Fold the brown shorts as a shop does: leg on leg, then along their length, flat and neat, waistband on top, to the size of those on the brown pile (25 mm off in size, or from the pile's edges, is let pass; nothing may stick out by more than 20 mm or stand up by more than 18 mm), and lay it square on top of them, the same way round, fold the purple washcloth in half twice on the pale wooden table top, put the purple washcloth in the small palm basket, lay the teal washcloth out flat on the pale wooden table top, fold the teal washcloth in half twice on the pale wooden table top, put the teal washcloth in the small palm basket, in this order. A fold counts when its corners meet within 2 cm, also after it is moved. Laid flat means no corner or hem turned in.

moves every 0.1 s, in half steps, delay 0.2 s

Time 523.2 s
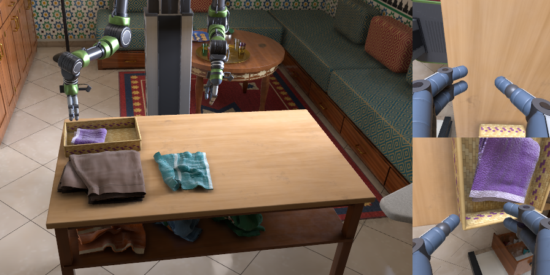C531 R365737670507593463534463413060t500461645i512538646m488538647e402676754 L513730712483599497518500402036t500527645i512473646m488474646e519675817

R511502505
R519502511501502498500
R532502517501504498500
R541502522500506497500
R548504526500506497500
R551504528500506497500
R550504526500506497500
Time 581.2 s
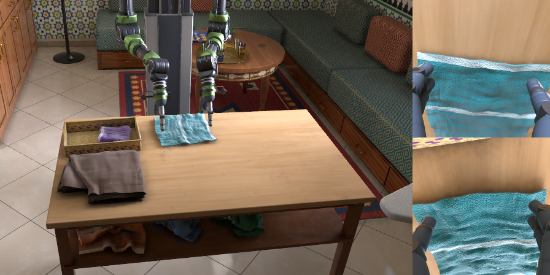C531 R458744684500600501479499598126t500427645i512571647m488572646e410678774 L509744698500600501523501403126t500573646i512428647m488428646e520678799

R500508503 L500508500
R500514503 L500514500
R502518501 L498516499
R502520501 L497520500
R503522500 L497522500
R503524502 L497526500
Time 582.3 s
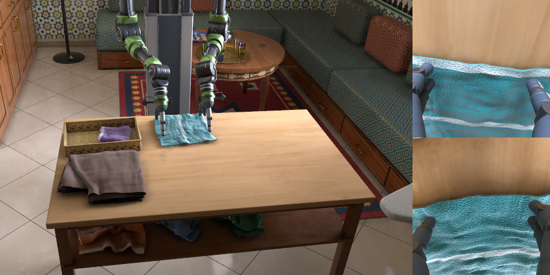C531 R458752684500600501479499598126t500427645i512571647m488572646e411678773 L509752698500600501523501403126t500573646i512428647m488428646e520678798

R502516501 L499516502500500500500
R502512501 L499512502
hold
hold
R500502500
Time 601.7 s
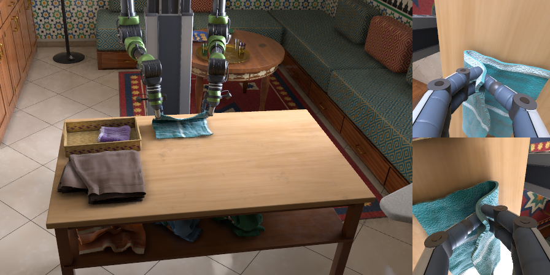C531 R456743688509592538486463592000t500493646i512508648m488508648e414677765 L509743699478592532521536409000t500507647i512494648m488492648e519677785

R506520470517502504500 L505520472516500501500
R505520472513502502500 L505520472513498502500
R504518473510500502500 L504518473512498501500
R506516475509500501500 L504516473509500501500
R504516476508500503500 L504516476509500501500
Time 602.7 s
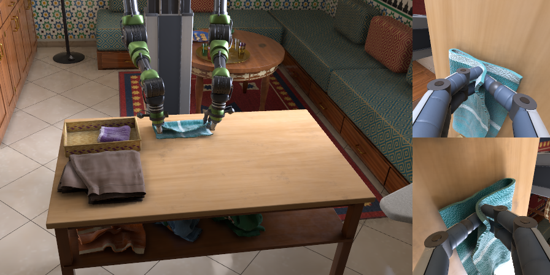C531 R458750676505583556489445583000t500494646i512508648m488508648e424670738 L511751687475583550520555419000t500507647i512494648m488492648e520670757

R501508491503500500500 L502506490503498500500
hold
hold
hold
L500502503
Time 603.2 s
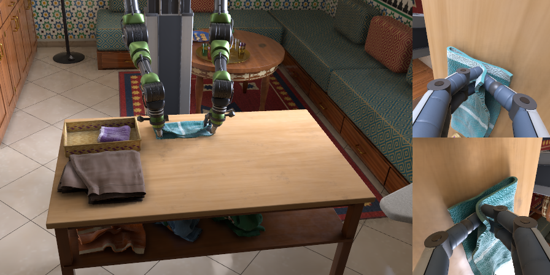C531 R459752674505581559490442581000t500494646i512508648m488508648e426667732 L512752684474581553520558421000t500507647i512494648m488492648e520667750

hold
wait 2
R500502500 L500502500
R501504498 L500504500
hold
R501504498 L501504498
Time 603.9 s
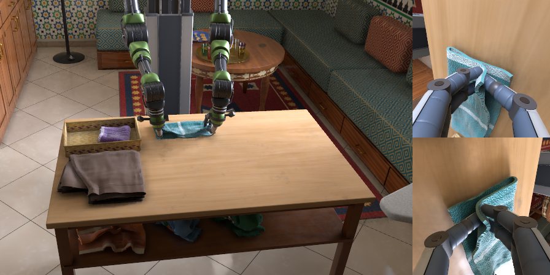C531 R459752674505581559490442581000t500494646i512508648m488508648e426667731 L512752684474581552521558421000t500507647i512494648m488492648e520667750

hold
hold
hold
hold
R499502502
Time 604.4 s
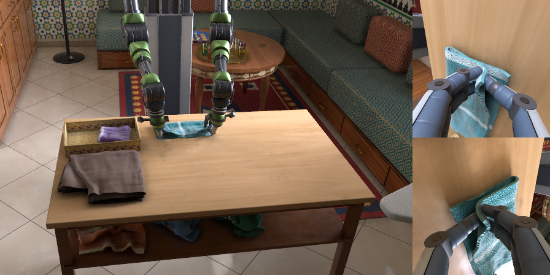C531 R459752673505581558490442581000t500494646i512508648m488508648e426666731 L512752684474581552521558421000t500507647i512494648m488492648e521666749

hold
L499500502
R499500502
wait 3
R502500501i500496498m500493497 L500500500
R501498498t500499499i500501499m500498498 L501498498t500496497i500502497m500503497
R502496497t500489500i500510499m500508499 L501496496t500509499i500491499m500492499
R502496494t500482500i500515499m500515498 L500496493t500518499i500484499m500485499
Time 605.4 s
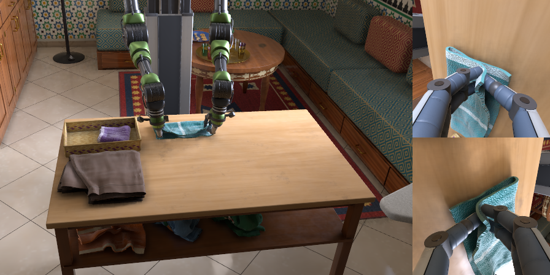C531 R459752673505581559490442581000t500494646i512508648m488508648e426666731 L512752684474581552521558421000t500507647i512494648m488492648e520666749

R501496491t500482500i500515500m500517499 L500496493t500519499i500483499m500484499
R502496490t500489500m500511500 L501496491t500513500i500488500
R504496488t500496500m500505500 L501496488t500505500m500495500
R502496487 L503496485i500498500
R503496485 L503496485
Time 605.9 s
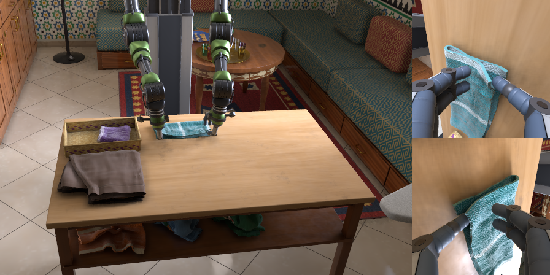C531 R459751672505581559490442581030t500476646i512523647m488523647e427665729 L512751682474581553521558421029t500524645i512478646m488478646e521665748

R503496485 L503496485
R504496483 L503496482
R503496482 L503496482
R503494485 L502494487
R502492490 L501494491
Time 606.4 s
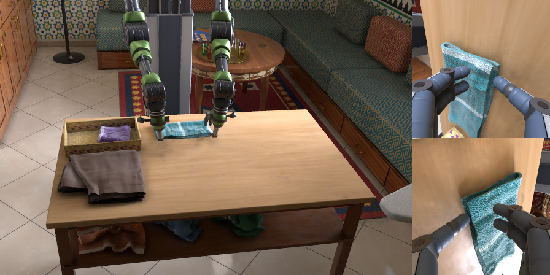C531 R460750668505581559490442581032t500475646i512524647m488524647e428663725 L513750678474581552521558421032t500525646i512476646m488476647e521663744

R502490494 L502490494
R501486496 L501486496
R501480496 L501480496
R501476496 L501476496
R500472497502500501500 L501472496
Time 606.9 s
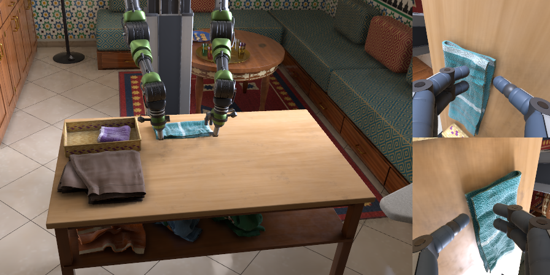C531 R460748665505581559490442581032t500475646i512524647m488524647e429661723 L513748676474581552521558421032t500525646i512476646m488476647e521661741

R501470498 L501468496
R500468500 L501466498
R500466500 L500466500
R499468502 L500470503
R499472502 L499474504
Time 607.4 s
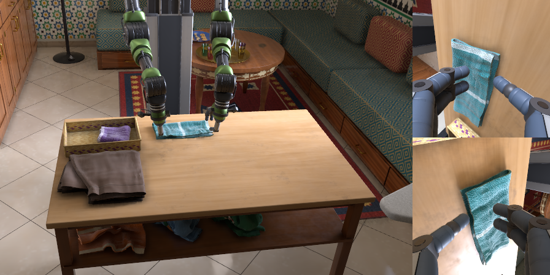C531 R461741664505581559490442581032t500475646i512524647m488524647e428662724 L514740675474581552521558421032t500525646i512476646m488476647e521662743

R500484503 L498484503
L499492502
hold
hold
hold
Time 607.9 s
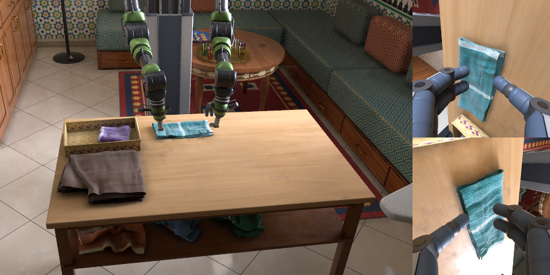C531 R461736664505581559490442581032t500475646i512524647m488524647e428663726 L513736675474581552521558421032t500525646i512476646m488476647e521663745

hold
R497500508496500499500t500492500i500508500m500508500 L494500505500496497500t500508500i500492500m500492500
R496498512491500499500t500484500i500516500m500517500 L487498508499490494500t500517500i500484500m500483500
R495498518490500498500t500483500i500517500m500517500 L483498510497486493500t500524500i500476500m500476500
R495496521487498498500 L481496513497484493500t500527500i500473500m500472500
R494496525487498498500 L480498515497482493500t500528500i500473500m500472500
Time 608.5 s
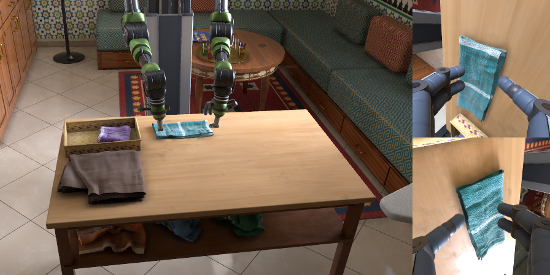C531 R460736665505582556490444582051t500465646i512533647m488533647e427665728 L512735675473582551525557422052t500535646i512467647m488466647e521664746

R493496527485498497500 L478498514496480492500t500524500i500478500m500474499
R494498530485500497500 L478500514497478490500t500516499i500483499
R493498531483500496500 L476498513495478489500t500508499
R493496534481500496500 L474498513495476489500
R492496536481500496500 L472500515495474489500i500498500
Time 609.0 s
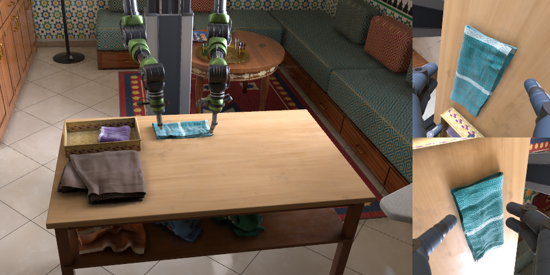C531 R459735671507588547488454588068t500457646i512542647m488541647e423671740 L508735678471585545540553425123t500571646i512432647m488430647e518668752

R492498539478498497500 L474502516496474488500
R491498540478498497500 L474502516496472488500
R492498543478498497500 L474504516495472487500
R491498545476500496500 L472504515495470487500
R492500546475500494500 L472506515495470487500
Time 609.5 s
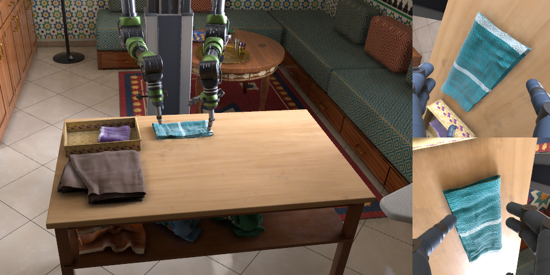C531 R457734678509594532486470594068t500457646i512542647m488541647e418676756 L501735681471589536559546434126t500572645i512429647m488429647e516670758

R491502548475500494500 L472508515495470487500
R492502550475498494500 L474508513495470487500
R493502551475498494500 L475510514495468487500
R492502553473498496500 L476512513495468487500
R492502553472500495500 L476514513493468485500
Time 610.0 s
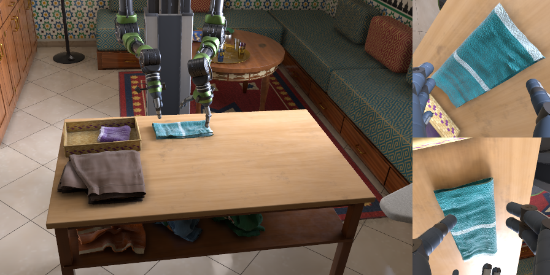C531 R455734688513598513484489598068t500457646i512542647m488541647e410678775 L495736684474593525578536448126t500572645i512429647m488429647e513672763

R492504553472500495500 L478516511493468485500
R494506554473498493500 L478516511495470487500
R494506554475498494500 L480518508495470487500
R494508554475498494500 L481518509495470487500
R495508555473500496500 L483520507495470487500
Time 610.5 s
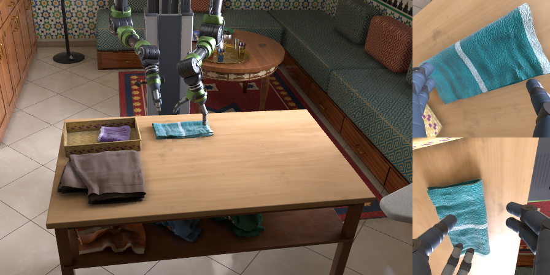C531 R454734700517598492484511598068t500457646i512542647m488541647e399675794 L490739686479597515592524468126t500572645i512429647m488429647e511673765

R495508555472500495500 L484520506495472487500
R496508554475498494500 L485522507496472488500
R496510554475498494500 L487522505496474488500
R498512552476498496500 L488522506495474489500
R497512549476498496500 L488520504495476489500
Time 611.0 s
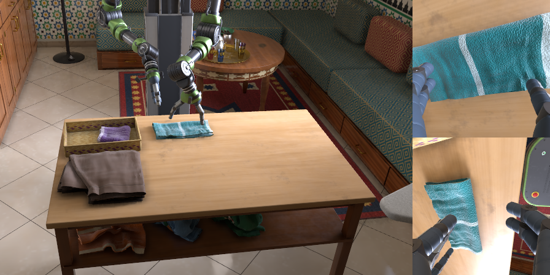C531 R452735710520594474484530594068t500457646i512542647m488541647e384668805 L487743687487599508598514488126t500572645i512429647m488429647e507672764

R498510548477500494500 L490520503495478489500
R498510545479500495500 L490520503497480490500
R500508542479500495500 L493520503497480490500
R498510540481500496500 L493518503497482493500
R501510540481498496500 L496516502496488495500
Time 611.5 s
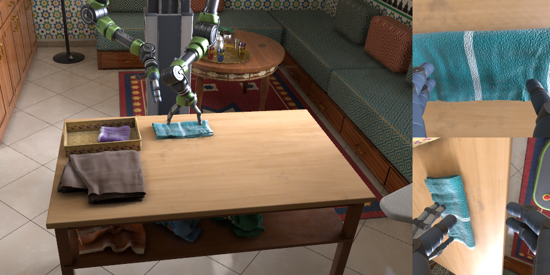C531 R451737721523587456484548586068t500457646i512542647m488541647e367663797 L484748687495600503600505507126t500572645i512429647m488429647e504670761

R501510537483498496500 L499516502500492497500
R501510533485500497500 L500516503498496499500
R501508530487500498500 L499516502498496499500
R502508528488500499500 L500518503498496499500
R502506526490500500500 L500518500498496499500
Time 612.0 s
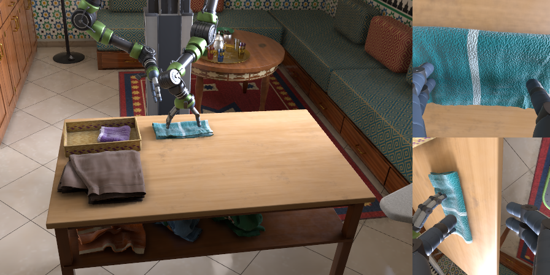C531 R451739729527579445485560579068t500457646i512542647m488541647e360663775 L484751687498600501599502516126t500572645i512429647m488429647e502669758

R501506516493500500500 L500518503
L499514502501496498500
L500510503
hold
L502504501
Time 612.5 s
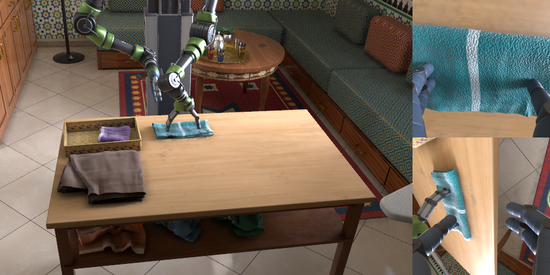C531 R451740732527576440486564575068t500457646i512542647m488541647e363664761 L483755687499600501598500519126t500572645i512429647m488428647e501668757

hold
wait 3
R502500504
hold
R503502502
R503502502 Lm500501500
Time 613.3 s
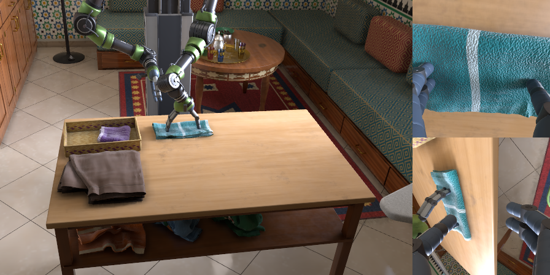C531 R451740732527576441486564575068t500457646i512542647m488541647e363664761 L483755687499600501598500519126t500572645i512429647m488428647e501668756

hold
hold
L502504501498504499500
L502504501498510499500
L500504503499512502500
L500504503500514500500
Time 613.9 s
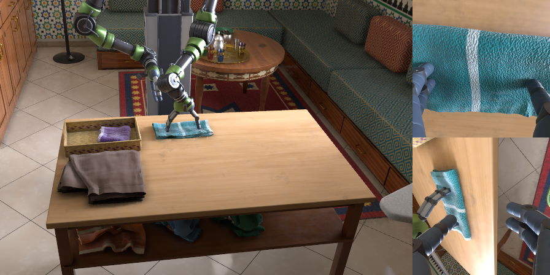C531 R451740733527576441486564575068t500457646i512542647m488541647e363664761 L483755687500600500598500518126t500573645i512428647m488428646e501668756

L500504503500516500500m500500501
L500502503500520500500t500500501
L500504503500522500500
L499504504500522500500
L499504504500524500500
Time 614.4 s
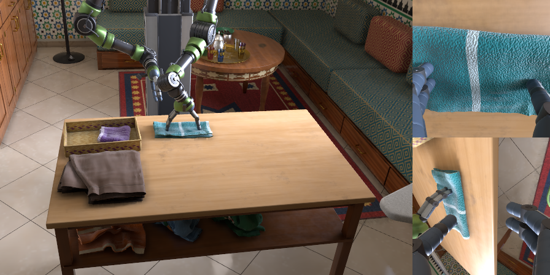C531 R451740733527576441486564575068t500457646i512542647m488541647e363664761 L483755687500600500600500505126t500573646i512428647m488428647e501669758

L499504504500526500500i500501500
L499504504500526500500t500496501i500504501m500502501
L501504506500528500500t500492502i500507502m500505501
L501504506500530500500t500491503i500508503m500507502
L500504507500530500500t500493502i500506502
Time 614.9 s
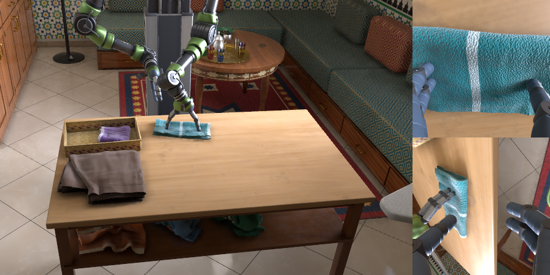C531 R451740733527576441486564575068t500457646i512542647m488541647e363664761 L483755688500600501599500489126t500573646i512429647m488429647e502670762

L499504509499532502500t500497501i500503501m500502501
L499506509499532502500t500500499i500500499m500499500
L500506510500534500500t500502499i500499499m500498499
L499506512500534500500t500503499i500498499m500497499
L499506512500534500500
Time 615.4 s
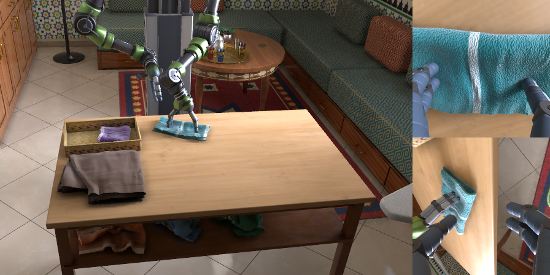C531 R451740733527576441486564575068t500457646i512542647m488541647e363664761 L483755689499600500594501466115t500567648i512434648m488434649e505673767

L498506513500534500500
L498504513500534500500t500501499m500499499
L499504516500534500500
L499504516500534500500
L499504516500534500500
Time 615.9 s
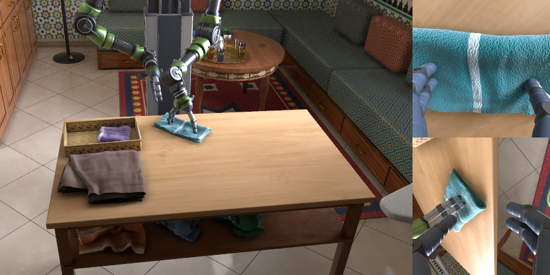C531 R451740733527576441486564575068t500457646i512542647m488541647e363664761 L482755691500600501583501444122t500571646i512432647m488431648e507675773

L499504516499534502500
L497504518499534502500
L499504519500532500500
L499504519500532500500
L497504518500530500500
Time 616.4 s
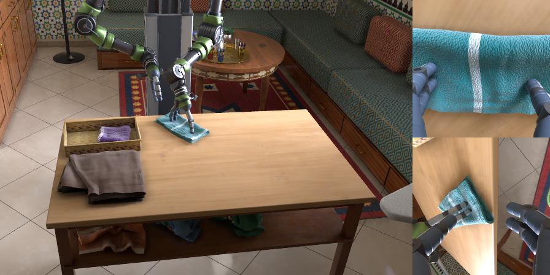C531 R451740733527576441486564575068t500457646i512542647m488541647e363664761 L482755694500600501563501423123t500571645i512432647m488431647e511676780

L499504519500530500500
L496504519500528500500
L498504520500526500500
L497504518499526502500
L499504519499524502500
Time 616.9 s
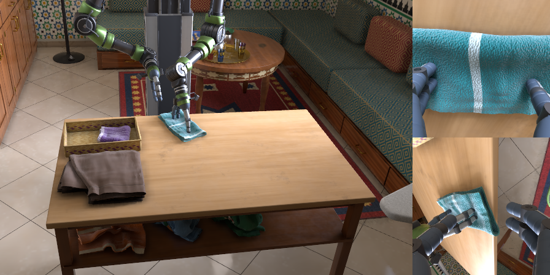C531 R451740733527576441486564575068t500457646i512542647m488541647e363664761 L481755698500600501546501411123t500571645i512432647m488431647e514677785

L497504518500522500500
L497504518500520500500
L499504516500518500500
L500504514500518500500
L498504513500516500500
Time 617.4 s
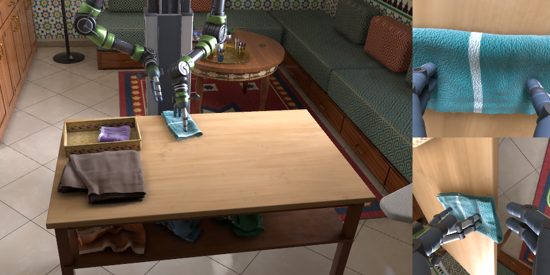C531 R451740733527576441486564575068t500457646i512542647m488541647e363664761 L480755701500600501528501404123t500571645i512432647m488431647e516678790

L499504512500514500500
L499504509
hold
hold
hold
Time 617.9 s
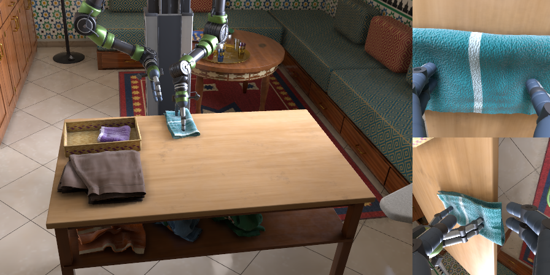C531 R451739733527576441486564575068t500457646i512542647m488541647e363664761 L480755703500600501519501402123t500571645i512432647m488431647e518678793

L500504503500502500500
L500504503500506500500
L500504503500508500500
L500504503500510500500
L500504503500510500500
L500504503499508502500
hold
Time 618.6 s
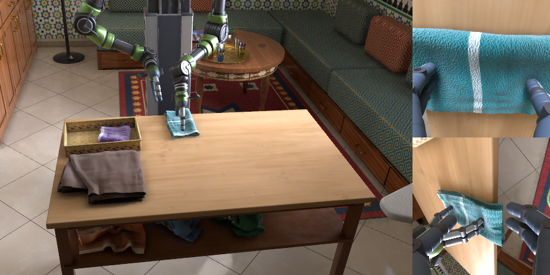C531 R451739733527576441486564575068t500457646i512542647m488541647e363664761 L480755703500600501516501401123t500571645i512432647m488431647e518678793

L500504503500502500500
hold
hold
L500498503497502500500t500498501i500501500m500501500
L502490504494500501500t500493502i500505501m500504501
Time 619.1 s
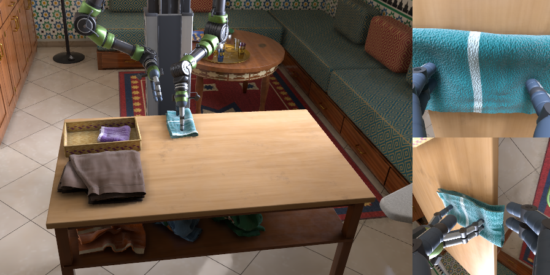C531 R452739733527576441486564575068t500457646i512542647m488541647e363664761 L480755703500600501511501401123t500571645i512432647m488431647e518678793

L503484507489500502500t500488503i500509502m500508502
L503482507487500501500t500486503i500511502m500511502
L501480508487500501500t500489502i500509502m500509502
L500480510486500500500t500492501i500507501m500507501
L502480511484500501500t500504497i500499498m500499498
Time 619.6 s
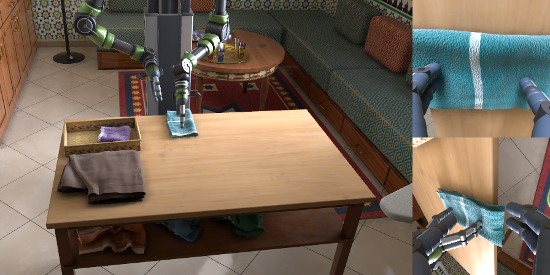C531 R452740733527576441486564575068t500457646i512542647m488541647e363664761 L480752704500600495511496401106t500561648i512439649m488437649e520678797

L504480515482500502500t500500496i500503497m500503497
L505480518482500502500t500499497i500504498m500504498
L504480522482500502500t500493499i500508499m500508499
L503486520484498501500t500489500i500510500m500510500
Lt500489500i500510500m500511500
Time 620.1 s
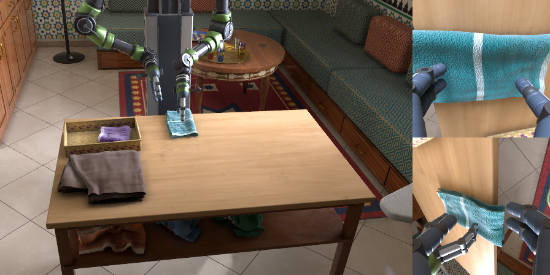C531 R451739733527576441486564575068t500457646i512542647m488541647e363664761 L481747706499599483511483402093t500556646i512446647m488445647e525677804

Lt500497500i500502500m500502500
Lt500500499i500501500m500500499
Lt500499500i500501500m500501500
Lt500492499i500506499m500506499
Lt500496500i500503499m500504500
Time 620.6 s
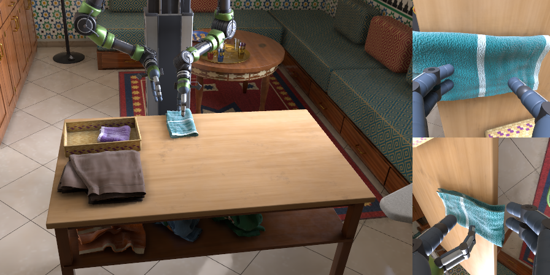C531 R452739733527576441486564575068t500457646i512542647m488541647e363664761 L481745708499597476512477404075t500547646i512455647m488454647e528677807

Lt500495500i500504500m500504500
L501500506497500500500t500501500i500499500m500501500
R503504502 L502498511494500501500
R506504502 L505496518490500500500t500502500
R509506504 L506494523488500499500
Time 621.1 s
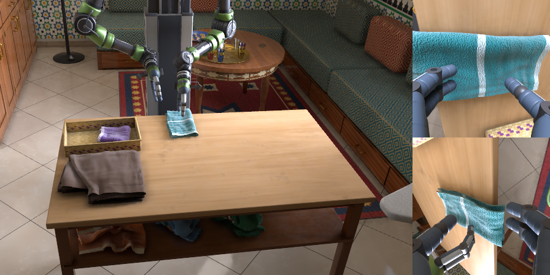C531 R452739733527576441486564575068t500457646i512542647m488541647e363664761 L481745709499597476512476404065t500541645i512459647m488458646e528677807

R512506504 L506494526487500501500
R514508505 L507494529484500501500
R514508505 L506496533484500501500
R514510505 L505496535482500502500
R517510504 L505498538482500502500
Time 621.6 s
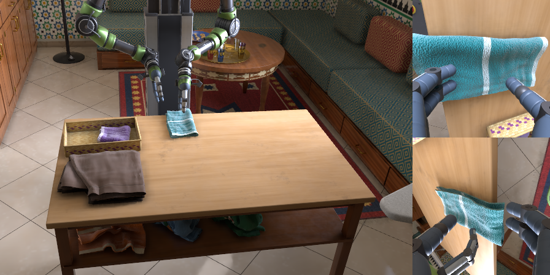C531 R454740733527576441486564575068t500457646i512542647m488541647e365665762 L482743713498595468512468406067t500543645i512458646m488459646e533675812

R518510505 L506500543482498502500
R518510505 L505502545482498502500
R517512504 L505504545482500502500
R517512504 L505508545482500502500
R517510504 L504508547482500502500
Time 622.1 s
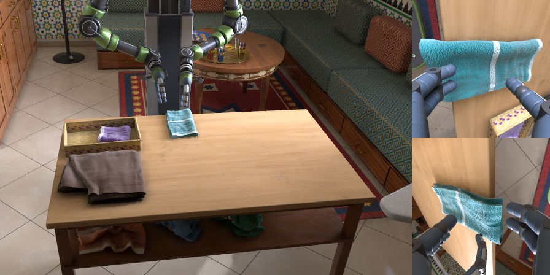C531 R457742734527576440486564575068t500457646i512542647m488541647e369667763 L483742721498590456513456411067t500543645i512458646m488459646e543672816

R517510504 L504508547483500500500
R515508503 L503510544483500500500
R512508504 L503510541484500501500
R510508502 L502512538487500501500
R508508503 L502512536490500500500
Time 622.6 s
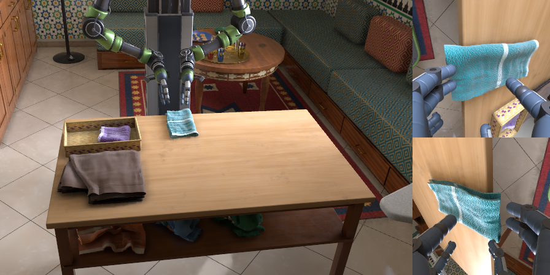C531 R460744735527576440486564575068t500457646i512542647m488541647e372669764 L484743731497582443514444418067t500543645i512458646m488459646e553670810

R508506503 L500512532490500500500
L499508522
hold
hold
L500502503
